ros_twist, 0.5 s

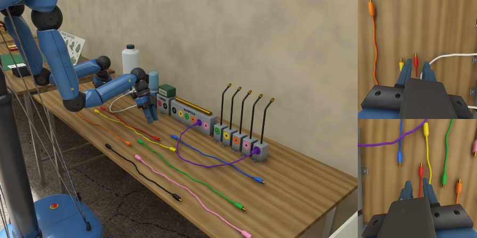R 473 -336 98, 9 -37 -93, -97 -24 0, 28. L 450 124 97, 6 37 -93, 99 -17 0, 28. Base. Camera -424 -1583 822, 59 69 -43, 76 -65 0

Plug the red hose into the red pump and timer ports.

right_twist: {linear: {x: -0.002, y: -0.057, z: -0.053}, angular: {x: 0.07, y: 0.00, z: -0.34}}
right_gripper: {position: 0.028}
left_twist: {linear: {x: -0.003, y: -0.009, z: -0.052}, angular: {x: -0.07, y: 0.01, z: 0.36}}
left_gripper: {position: 0.028}
cmd_vel: {linear: {x: 0.000, y: 0.000}, angular: {z: 0.000}}
